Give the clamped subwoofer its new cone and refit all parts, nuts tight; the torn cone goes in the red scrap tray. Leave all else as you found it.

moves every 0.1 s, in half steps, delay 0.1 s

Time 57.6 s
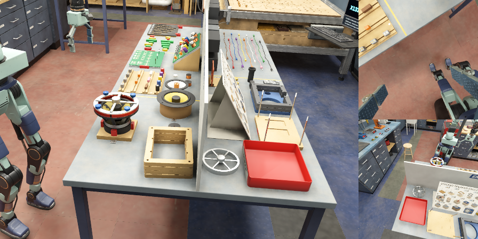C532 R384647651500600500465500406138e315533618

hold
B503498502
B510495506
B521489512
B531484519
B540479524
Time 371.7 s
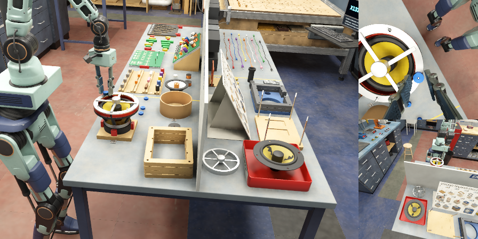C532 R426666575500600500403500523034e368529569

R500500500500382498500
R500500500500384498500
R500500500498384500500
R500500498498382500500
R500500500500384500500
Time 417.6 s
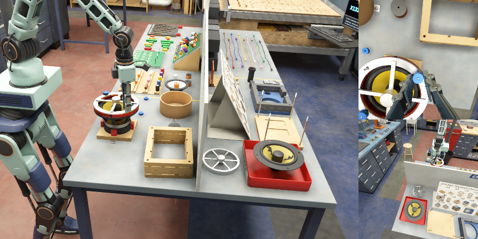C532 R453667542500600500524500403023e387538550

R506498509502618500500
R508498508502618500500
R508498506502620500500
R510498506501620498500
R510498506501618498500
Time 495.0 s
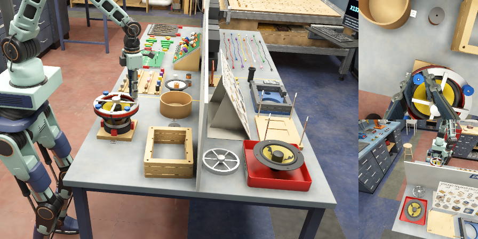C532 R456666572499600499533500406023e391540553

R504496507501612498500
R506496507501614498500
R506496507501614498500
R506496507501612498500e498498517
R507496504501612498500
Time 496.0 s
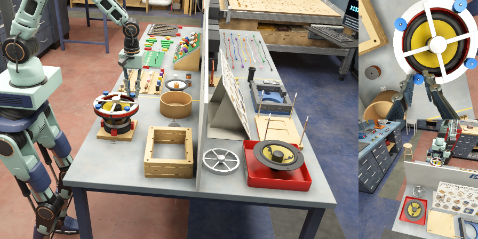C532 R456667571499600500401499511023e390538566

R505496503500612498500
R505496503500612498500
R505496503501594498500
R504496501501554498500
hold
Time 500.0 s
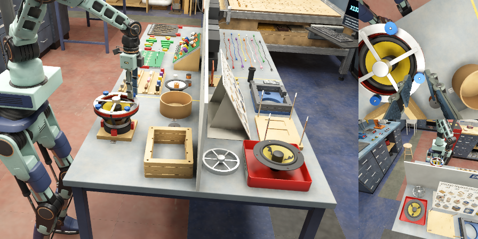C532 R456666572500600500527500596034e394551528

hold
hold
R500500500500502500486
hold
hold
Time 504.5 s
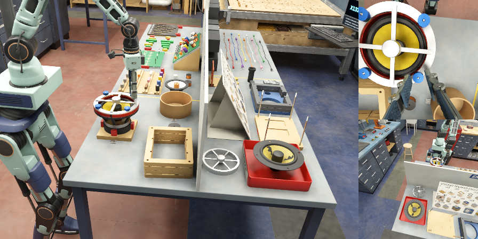C532 R456666572500600500469500595034e389538573

R500500498500390498500
R500500498500384500500
R500500500500384500500e501500471
R500500500500384500500
R500500498498382500500
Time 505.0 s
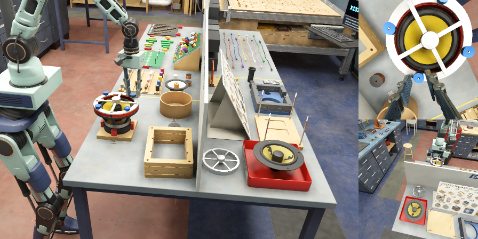C532 R456666572500600500402500521034e389538567

R500500500498382500500
R500500500500382500500
R500500498500384500500
R498500499500384500500e500504469
R498500500500382500500
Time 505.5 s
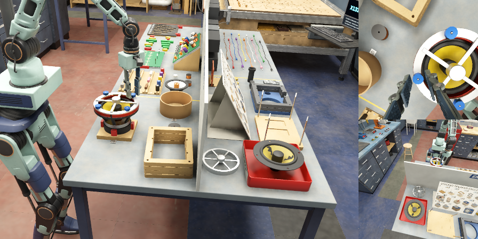C532 R456666572500600500437500422034e390538561

R500500500500382500500
R500500500500384500500
R500500500500382500500
R500502500498382500500e506508466
R500502500498384500500
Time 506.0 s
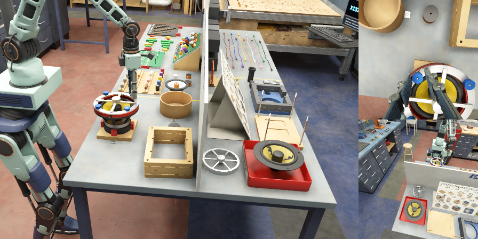C532 R456666572500600500542500409034e390539553

R500500498500384500500
R498500499500382502500
R498500500499382502500
R500502500500384500500e506518459
R500502500500384500500
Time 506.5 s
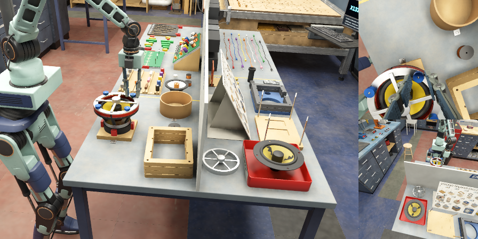C532 R456666572500600500600500498034e391542544

R500500498500384500500
R500500500500382500500
R500502500500384502500e510530450
R498502500499386502500
R500500500500422500500
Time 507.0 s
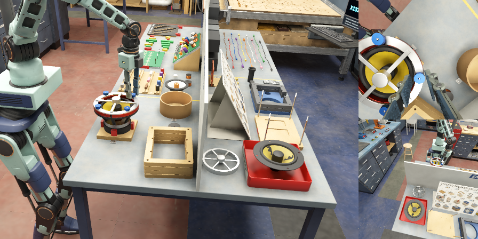C532 R456666572500600500547500588034e393548532

R500500500500470500500
hold
hold
R500500500500500500483
hold
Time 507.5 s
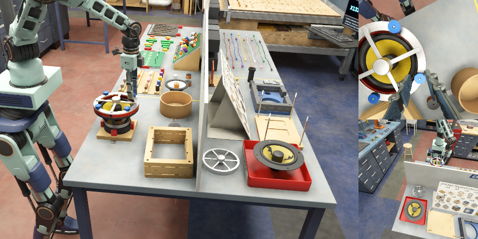C532 R456666572500600500525500597034e394551528

hold
hold
R499498494500502500500
hold
R499498496500520500500
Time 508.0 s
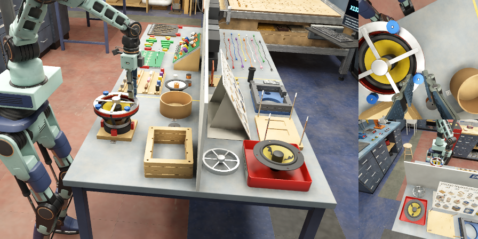C532 R456667572500600500525500597023e394551528

R497498497500564500492
R496498499500602500500
R496498499498618500500
R496498501498620500500e493476545
R496498501500620500500
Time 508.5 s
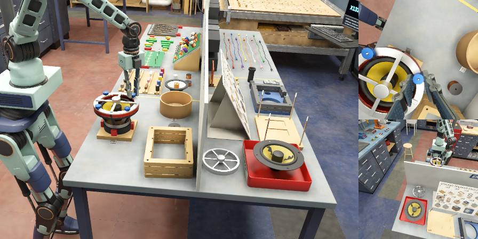C532 R456667573500600501584500554023e393546535

R497498503500618500500
R497498505500618500500
R497498505500606500500
R497498505500576500500
R498496507500552500500
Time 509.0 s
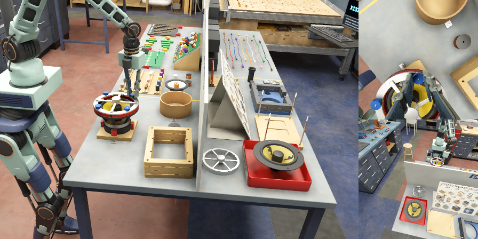C532 R456667572500600500590500456023e391542546

R498496507500542500500
R498496507500540500500
R498496507500538500500
R498496507500538500500
R500496508500540500500
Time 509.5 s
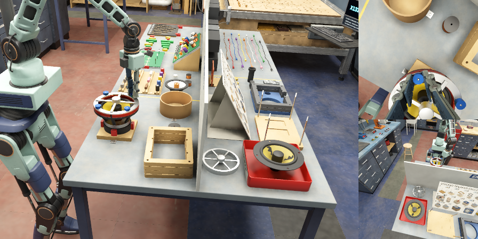C532 R456667572500600500567500426023e391540550

R500496508502540500500
R500496508501540498500
R500496508501536498500
R500496508502528500500
R500496508502518500500
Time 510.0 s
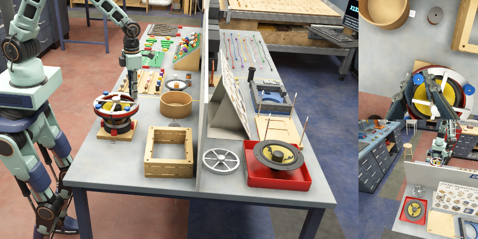C532 R456667572500600500539500408023e391540553

R500496508502516500500
R500496508502516500500
R500496508502514500500
R500496508502514500500
R500500502500498500500
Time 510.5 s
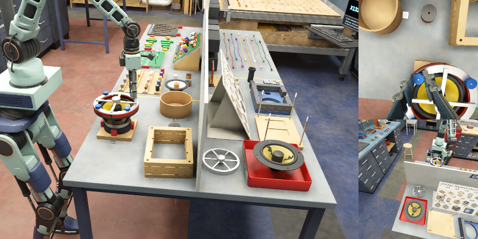C532 R456667572500600500527500404023e391539554

R499500502500494500500
hold
hold
hold
R499500502500500500527
hold
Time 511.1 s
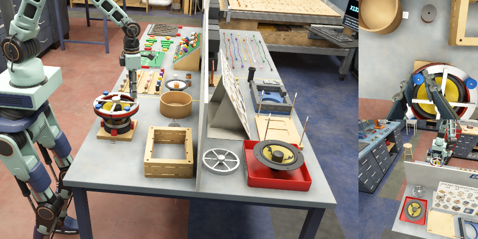C532 R456667572500600499528499404023e391539554

hold
hold
hold
hold
R502498500
R500484500
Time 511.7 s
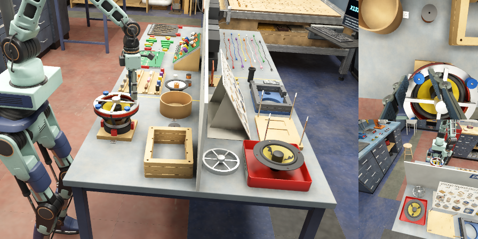C532 R456667573500600499528499404050e391539555

R500464500502500500500
R498436499502506500500
R497410497500512500500
R486392485500516500500
R471386468500518500500
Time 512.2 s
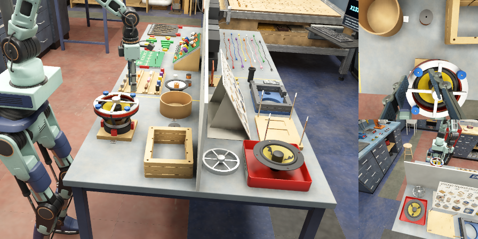C532 R456654572500600500524500403050e382535556

R450406442500520502500
R435432422500520502500
R425464406500520502500
R417486401500520502500
R423498406500518502500
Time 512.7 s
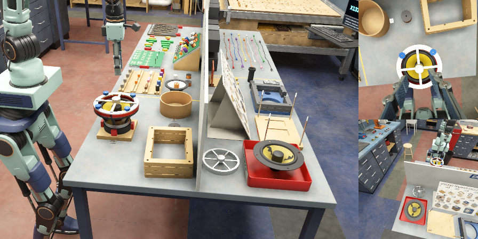C532 R442632555501600500506500400050e359528564

R431500416499516502500
R449502437499512502500
R467502459499508502500
R482502478
R494500493498502500500
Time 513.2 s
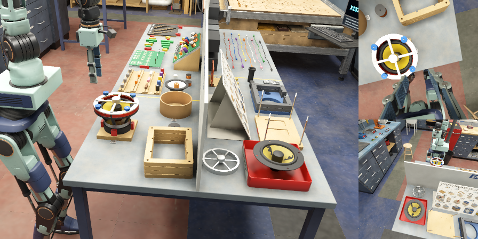C532 R426631536501600501493501400050e350528569

R500500500
hold
hold
hold
hold
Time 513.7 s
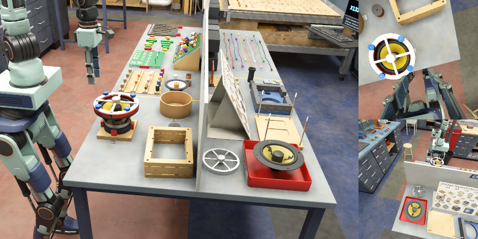C532 R425631535500600500492500400050e350528569

hold
hold
hold
hold
hold
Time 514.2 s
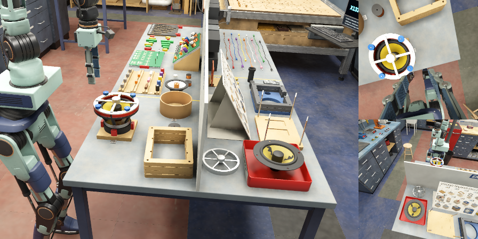C532 R425631535500600500492500400050e350528569

done
